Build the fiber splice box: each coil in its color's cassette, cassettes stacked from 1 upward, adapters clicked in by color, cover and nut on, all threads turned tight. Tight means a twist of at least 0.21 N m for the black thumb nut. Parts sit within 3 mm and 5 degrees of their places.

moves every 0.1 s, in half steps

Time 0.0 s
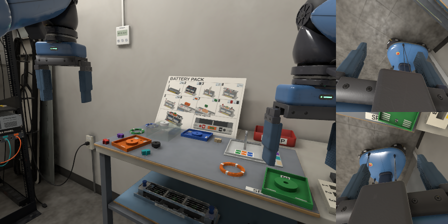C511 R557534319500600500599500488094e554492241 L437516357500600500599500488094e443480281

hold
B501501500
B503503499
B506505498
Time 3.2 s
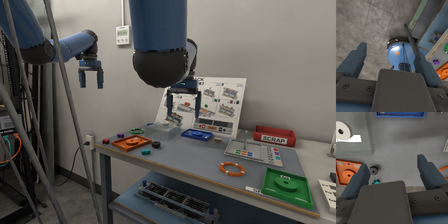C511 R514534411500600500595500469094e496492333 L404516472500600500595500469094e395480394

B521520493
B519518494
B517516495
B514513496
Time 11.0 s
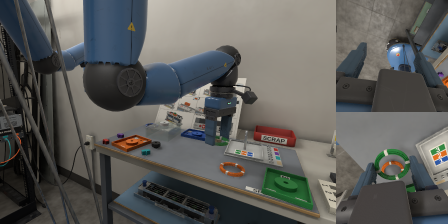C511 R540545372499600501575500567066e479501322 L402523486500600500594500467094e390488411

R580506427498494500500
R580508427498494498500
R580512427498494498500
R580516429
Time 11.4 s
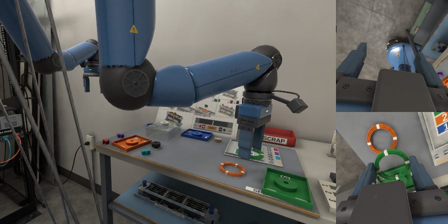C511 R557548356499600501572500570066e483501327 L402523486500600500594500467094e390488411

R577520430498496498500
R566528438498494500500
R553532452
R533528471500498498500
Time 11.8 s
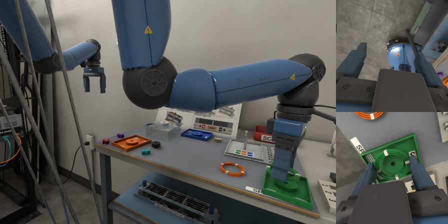C511 R570554344499600500569500572066e492501329 L402523486500600500594500467094e390488411

R515522486
R505512497
hold
hold
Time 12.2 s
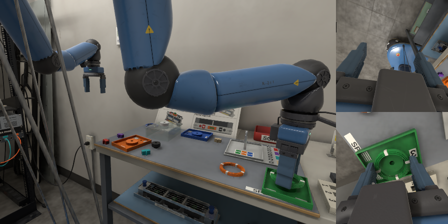C511 R571556344500600501569500572066e493501329 L402523486500600500594500467094e390488411

hold
R500506498
R500512498
R500514500
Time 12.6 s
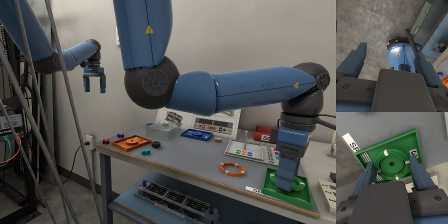C511 R571558343500600500569500572066e493501329 L402523486500600500594500467094e390488411

R498514500
R500514500
R500512500500500500507
hold
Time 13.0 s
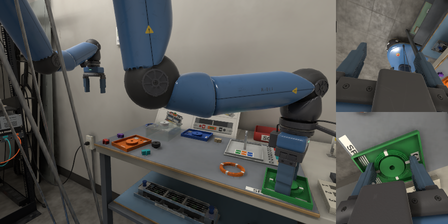C511 R571560343500600500569500572069e493501329 L402523486500600500594500467094e390488411

hold
hold
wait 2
R498484500
R493470505500502500500
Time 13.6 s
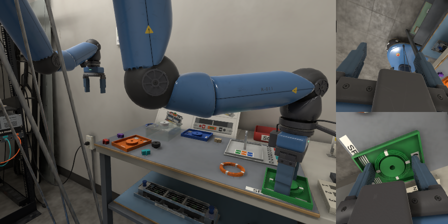C511 R571559343500600500569500572073e493501329 L402523486500600500594500467094e390488411

R470468521500508500500
R444472539500512500506
R428482552500516500500
R421494557500518500500
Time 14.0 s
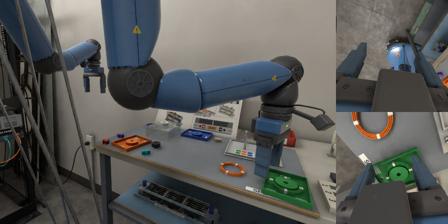C511 R561554351500600500575500566073e484501327 L402523486500600500594500467094e390488411

R428500552500516500500
R441504545500514502500
R460506530502510502500
R477508516
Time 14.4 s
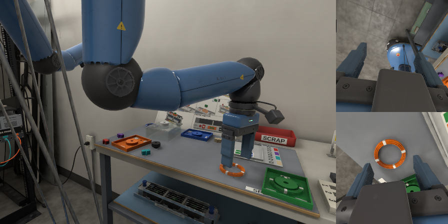C511 R547554361500600500582500558079e477501323 L402523486500600500594500467094e390488411

R491506506500502500500
R498500502
hold
R500500500
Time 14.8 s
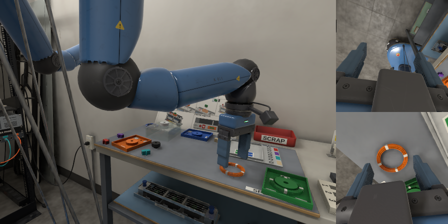C511 R546555362500600500582500557079e476501323 L402523486500600500594500467094e390488411

R500502500
R500514500
R500526500
R500528500
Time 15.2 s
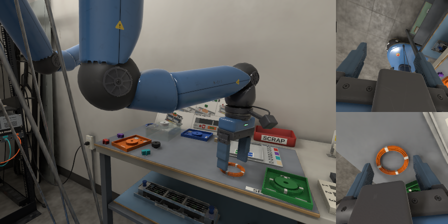C511 R546558362500600500582500557079e476501323 L402523486500600500594500467094e390488411

R500522500
R500512500
hold
hold
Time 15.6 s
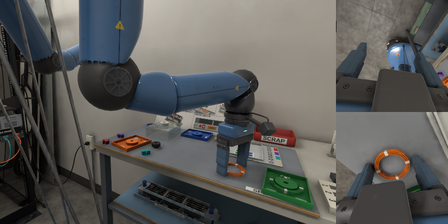C511 R546561362500600500582500557079e476501323 L402523486500600500594500467094e390488411

R500500498502500500485
hold
R500500500500500500500
hold
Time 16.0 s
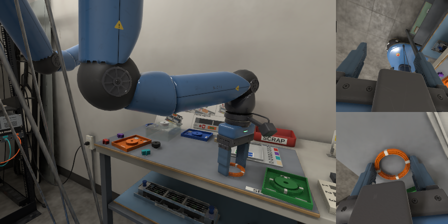C511 R546561362500600500582500557066e476501323 L402523486500600500594500467094e390488411

hold
hold
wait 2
R498486502
R491474505
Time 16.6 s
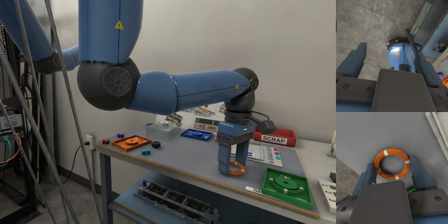C511 R546559362500600500582500557066e476501323 L402523486500600500594500467094e390488411

R466472518500498500500
R439476534
R419482543500498500500
R410488547500496500500
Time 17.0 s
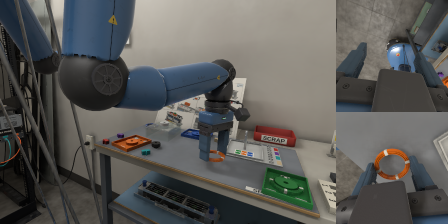C511 R531554370501600500581500558066e472500317 L402523486500600500594500467094e390488411

R408492549
R408496549502498502500
R408498549502496502500
R408500549
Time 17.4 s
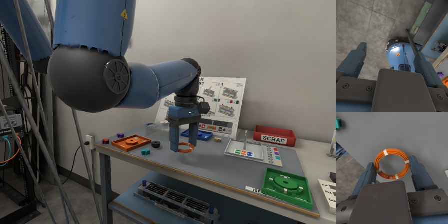C511 R511553381501600500580500561066e474499310 L402523486500600500594500467094e390488411

R408500551500498502500
R407500553500496502500
R408500551
R408500551502498502500
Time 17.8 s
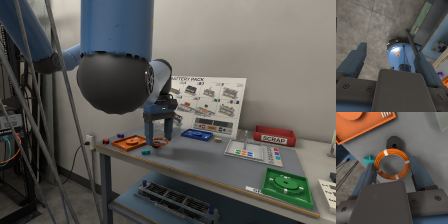C511 R491553392501600499578500562066e482500312 L402523486500600500594500467094e390488411

R408504551502496502500
R412504552
R421504545
R435506535500498502500
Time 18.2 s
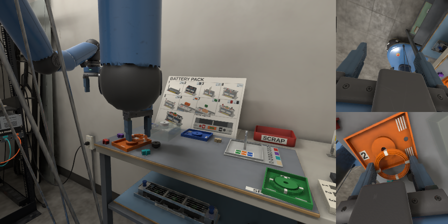C511 R474554401501600500577500563066e485501322 L402523486500600500594500467094e390488411

R455508525
R475508516
R489504506
hold
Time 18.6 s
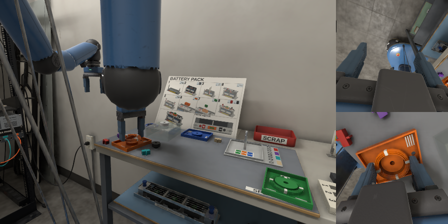C511 R467556404500600500577500564066e484501327 L402523486500600500594500467094e390488411

hold
hold
R502506500
R502512498
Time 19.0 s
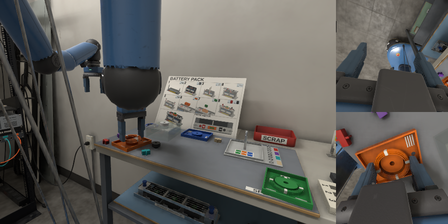C511 R468557404500600500577500564066e484501327 L402523486500600500594500467094e390488411

R500516498
R500516500
R500512500
R500510500502500500507
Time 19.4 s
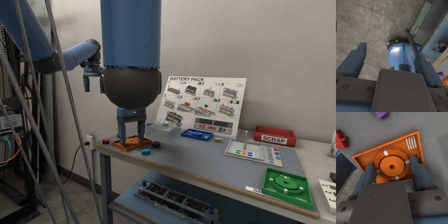C511 R468560404500600500577500564066e484501326 L402523486500600500594500467094e390488411

R500506500
hold
hold
hold
hold
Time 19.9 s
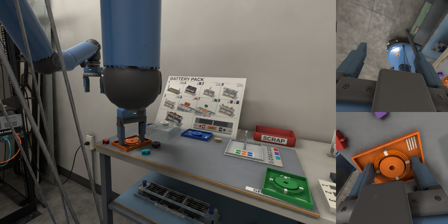C511 R468561404500600500577500564073e484501326 L402523486500600500594500467094e390488411

hold
hold
R500484500
R501464504500504500500
R507448528498522500500
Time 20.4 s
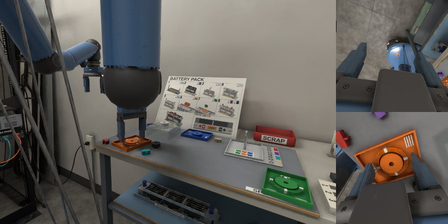C511 R468555405500600500579500561073e484501326 L402523486500600500594500467094e390488411

R512442557498542500500
R517454578500556500500
R519472591500566500506
R520484595500570498500
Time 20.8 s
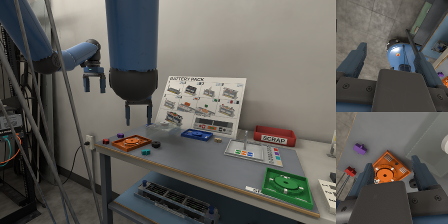C511 R472547424500600500598500520073e482500342 L402523486500600500594500467094e390488411

R520492595500570498500
R520496593500570500500
R522498593500570500500
R520498595502570500500
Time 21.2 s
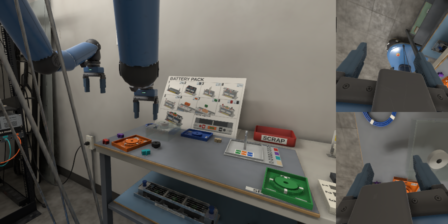C511 R477546445500600499594500467079e482494363 L402523486500600500594500467094e390488411

R520498593502568500500
R518500584502562500500
R515504574500554500500
R511522553500540498500
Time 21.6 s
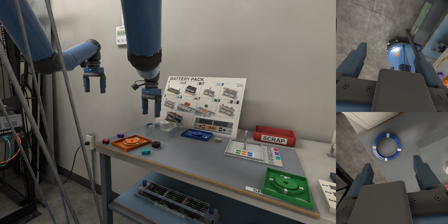C511 R480547463500600499570499429079e483483382 L402523486500600500594500467094e390488411

R507540532502524498500
R502540513502512500500
R500526502
R500512500
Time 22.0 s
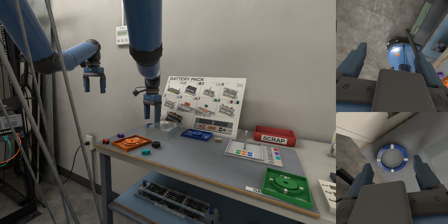C511 R481554465500600499564500423079e483478388 L402523486500600500594500467094e390488411

hold
hold
hold
R500514498
R500528498
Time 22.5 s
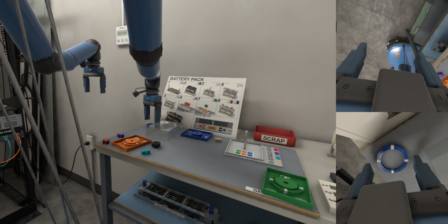C511 R481556465500600500564500423079e483478388 L402523486500600500594500467094e390488411

R500530498
R500524500
R500512500
hold
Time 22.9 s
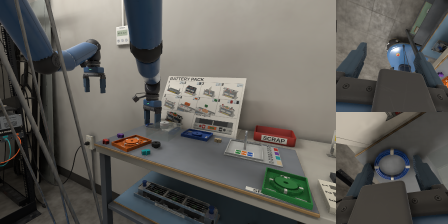C511 R481561465500600500564500423079e483476390 L402523486500600500594500467094e390488411

hold
R500498500500500500485
hold
R500500500
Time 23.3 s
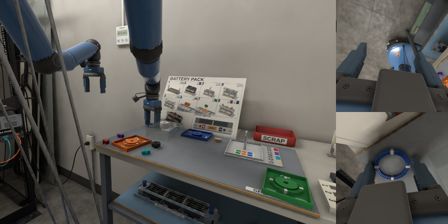C511 R481561465500600500564500423066e483476390 L402523486500600500594500467094e390488411

hold
hold
hold
R500484498
R500464498
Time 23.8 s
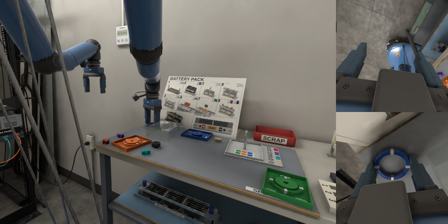C511 R481559465500600500564500423066e483477389 L402523486500600500594500467094e390488411

R507440497500498500500
R516424491500494500500
R534438478500490500500
R553466465500486500500
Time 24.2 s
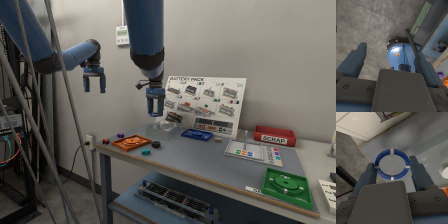C511 R487545462500600500569500427066e485482383 L402523486500600500594500467094e390488411

R571488456500480500500
R584498448498476500500
R589500445498474500500
R589500445500474500500
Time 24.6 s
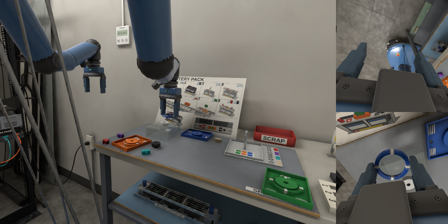C511 R505544450500600500581500441066e491489373 L402523486500600500594500467094e390488411

R587504444500474500500
R587508446500474498500
R586514448498476498500
R582522449498478500500
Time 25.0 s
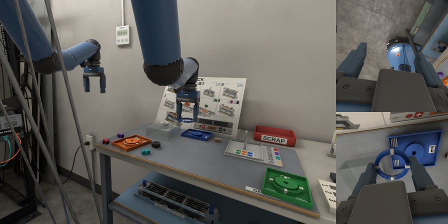C511 R524547439500600500591500458066e497492364 L402523486500600500594500467094e390488411

R564534458500480500500
R546540471500486498500
R525534484500492498500
R509524494
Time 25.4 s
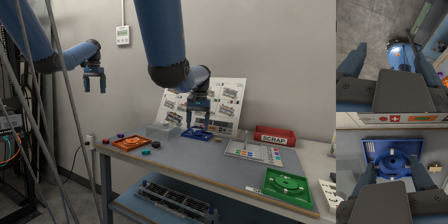C511 R533555433500600500594500467066e500494360 L402523486500600500594500467094e390488411

R502512498
R500504500
hold
hold
R498504500
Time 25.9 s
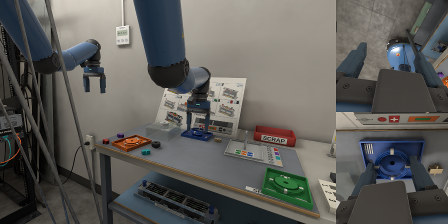C511 R533556433500600500594500467066e500494360 L402523486500600500594500467094e390488411

R498510498
R500516498
R500516500
R500514500
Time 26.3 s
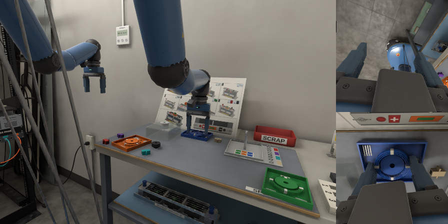C511 R533559433500600500594500467066e500494360 L402523486500600500594500467094e390488411

R500510500500500500507
R500506498
hold
hold
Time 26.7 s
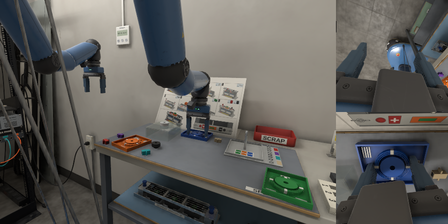C511 R533560433500600500594500467070e500494361 L402523486500600500594500467094e390488411

hold
hold
hold
hold
R500484500
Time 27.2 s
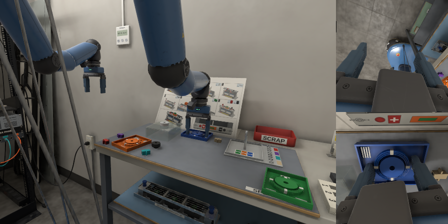C511 R533561433500600500594500466073e500494361 L402523486500600500594500467094e390488411

R500470500
R500466500
R498470500500498500506
R500482500500486500500
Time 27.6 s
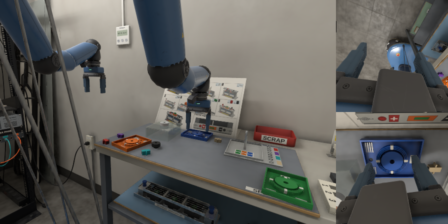C511 R533554433500600500594500467073e499494360 L402523486500600500594500467094e390488411

R500494500500470500500
R500500500500452500500
R500500500500440500508
R500500500500434500500
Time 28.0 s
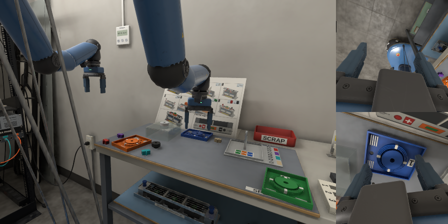C511 R533553433500600500600500501087e499494360 L402523486500600500594500467094e390488411

R500500500500432500500
R500500498500432500500
R500498498500434500507
R500498500500434500500
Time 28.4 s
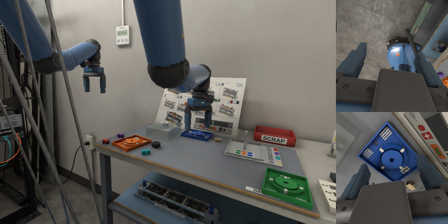C511 R533553433500600500586500550094e500494360 L402523486500600500594500467094e390488411

R500500500500436500500
R500500500500444500500
R500500500500454498500
R500498500500468498500
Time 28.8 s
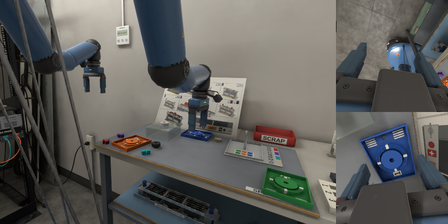C511 R533553433500600500557500582094e500494360 L402523486500600500594500467094e390488411

R498500500500480500500
hold
R500500500500498500500
hold
R500498498
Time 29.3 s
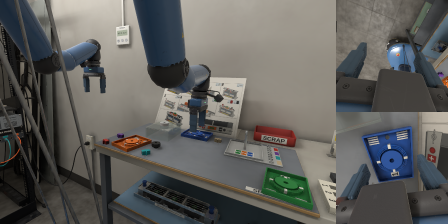C511 R533553433500600500549500587094e500494360 L402523486500600500594500467094e390488411

hold
R500502500
R500514500
R500526500
R500528500
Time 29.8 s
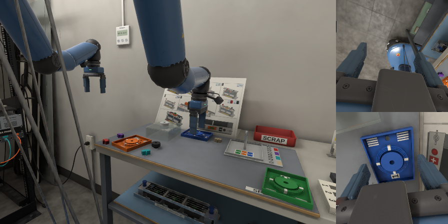C511 R533556433500600500549500587094e500494360 L402523486500600500594500467094e390488411

R500522500
R498512498
hold
hold
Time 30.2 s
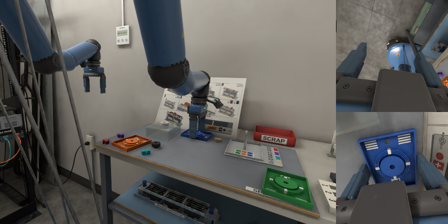C511 R533560433500600500549500587094e500494360 L402523486500600500594500467094e390488411

R500498500500500500491
hold
hold
hold
hold
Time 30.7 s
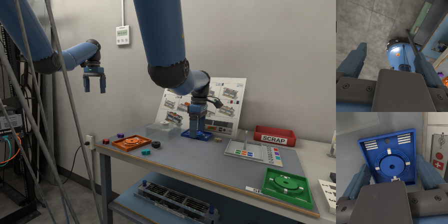C511 R533559433500600500549500587089e500494360 L402523486500600500594500467094e390488411

hold
R500500500500500500495
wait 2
R500486500
R502466498500502500500
R507440493500508500500
